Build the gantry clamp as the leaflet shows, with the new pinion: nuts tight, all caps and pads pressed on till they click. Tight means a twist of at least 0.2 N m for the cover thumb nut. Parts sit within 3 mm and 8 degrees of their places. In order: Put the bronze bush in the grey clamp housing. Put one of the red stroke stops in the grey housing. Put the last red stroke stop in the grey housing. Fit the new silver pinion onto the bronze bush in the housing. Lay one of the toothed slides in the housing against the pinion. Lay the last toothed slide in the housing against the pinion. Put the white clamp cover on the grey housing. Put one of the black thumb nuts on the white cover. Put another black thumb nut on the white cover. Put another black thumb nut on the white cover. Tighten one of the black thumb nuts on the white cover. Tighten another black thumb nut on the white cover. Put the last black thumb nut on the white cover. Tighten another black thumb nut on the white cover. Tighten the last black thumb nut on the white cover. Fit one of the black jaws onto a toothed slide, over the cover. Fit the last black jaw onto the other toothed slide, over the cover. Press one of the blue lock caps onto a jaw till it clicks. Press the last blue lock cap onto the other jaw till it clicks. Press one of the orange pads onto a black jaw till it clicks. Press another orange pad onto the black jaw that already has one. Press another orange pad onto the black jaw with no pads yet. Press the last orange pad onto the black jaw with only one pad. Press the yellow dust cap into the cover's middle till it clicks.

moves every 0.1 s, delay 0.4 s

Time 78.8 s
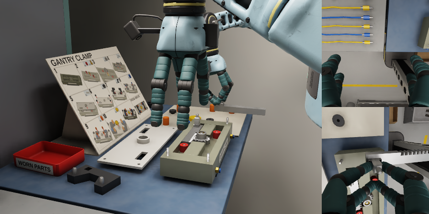C515 R543558488522597493592477469009t519489630i519514631m481504630r481495630e584496546 L508531371500600500534500594112t519566631i519434631m481434631r481566631e550510317

R492493447499459500500
R492494447500459500500
R492494447500458500500
R492494448500458500500
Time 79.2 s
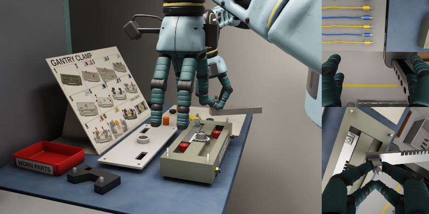C515 R539556470523597504595476518009t519489630i519514631m481504630r481495630e569495531 L507531371500600500534500594112t519566631i519434631m481434631r481566631e550510317

R493496449500459500500
R493507454500463500500
R495518462500470500500
R497524476500480501500
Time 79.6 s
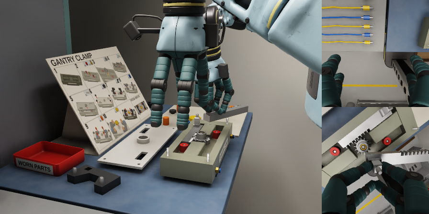C515 R535554452519597515575476561009t519489630i519514631m481504630r481495630e558495513 L507531371500600500534500594112t519566631i519434631m481434631r481566631e550510317

R499523488
R500515497
hold
hold
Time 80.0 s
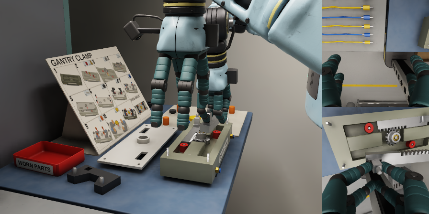C515 R532557436511597521541476588009t519489630i519514631m481504630r481495630e554497496 L508531371500600500534500594112t519566631i519434631m481434631r481566631e550510317

R501498500
R501498500501500500500
hold
hold
